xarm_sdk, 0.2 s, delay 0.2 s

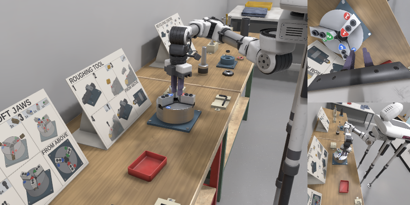R 573 179 165, 1 0 -100, -88 48 -1, 24. Base. Camera 165 1300 688, 37 -82 -43, -91 -41 -1
arm.set_servo_cartesian([573.1, 178.5, 165.2, -179.6, 0.4, -118.6])
arm.set_gripper_position(188)
base.move(0.0, 0.0, 0.0)

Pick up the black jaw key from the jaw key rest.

arm.set_servo_cartesian([572.2, 179.5, 165.3, -179.8, 0.4, -118.6])
base.move(-1.4, 0.9, 0.0)
